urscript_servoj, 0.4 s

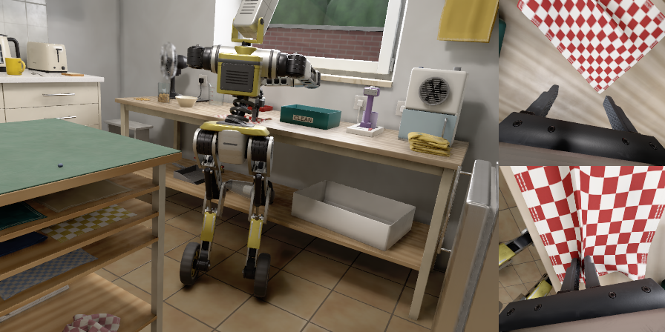R joints 78 20 -95 102 77 -84 17, 379 -21 794, 0 0 -100, 92 -39 0, 11. L joints 86 7 -80 52 -100 91 41, 581 50 896, 6 -2 -100, 6 100 -2, 84. Torso joints 347. Base. Camera -1658 -289 1121, 95 13 -28, 16 -98 8
servoj([1.3601, 0.3418, -1.6600, 1.7876, 1.3394, -1.4613, 0.2958]) # right
rq_move(230) # right
servoj([1.5007, 0.1235, -1.4005, 0.9004, -1.7534, 1.5911, 0.7083]) # left
rq_move(61) # left
set_torso([0.347])
set_base([0.000, 0.000, 0.0000])

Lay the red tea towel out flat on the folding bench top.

servoj([1.3680, 0.3439, -1.6523, 1.7975, 1.3481, -1.4712, 0.3009]) # right
rq_move(214) # right
